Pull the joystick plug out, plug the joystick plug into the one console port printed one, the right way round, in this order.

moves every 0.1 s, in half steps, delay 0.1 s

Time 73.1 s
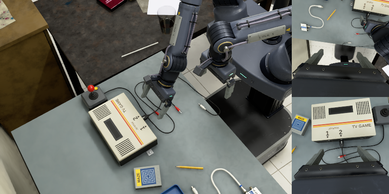C557 R484816442458587474447500585110e531705503 L541759426500600500442500582110e618688438

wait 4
R503496502
hold
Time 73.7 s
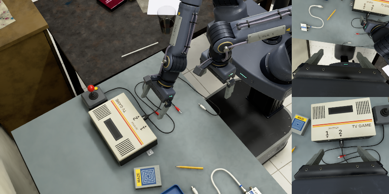C557 R484816442458587474447500585110e531705503 L541759426500600500442500582110e618688438

hold
hold
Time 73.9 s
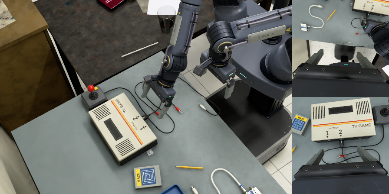C557 R484816442458587474447500585110e531705503 L541759426500600500442500582110e618688438

R493512499500500500460
R484526498500500500460
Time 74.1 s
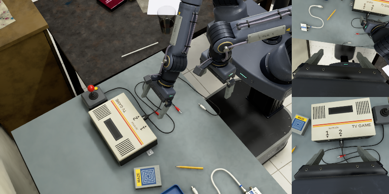C557 R484817442458587474447500585110e531706502 L541759427500600500442500582110e618688438

R478540496500500500460
R478550493
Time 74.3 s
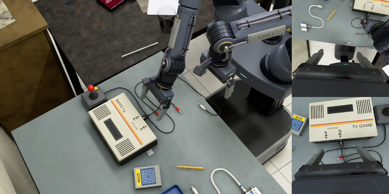C557 R482820441458587474447500585105e530707501 L541759426500600500442500582110e618688438

R481548492499500502460
R484542495499500502460
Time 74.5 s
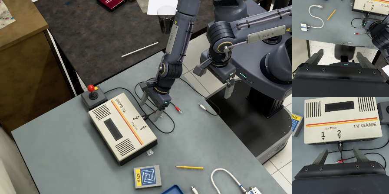C557 R480826440458587474447500585076e529711497 L541759426500600500442500582110e618688438

R491528495500500500473
R494520498
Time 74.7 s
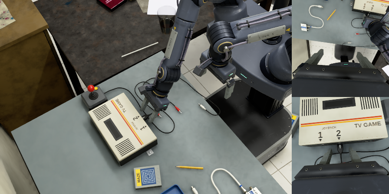C557 R478831439458587474447500585042e528716493 L541759426500600500442500582110e618688438

R497510500e491512495
R499506502e494508498
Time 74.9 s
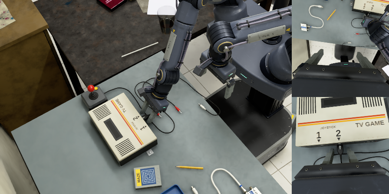C557 R477832439458587474448500585042e527717492 L541759426500600500442500582110e618688438

Re496504499
hold
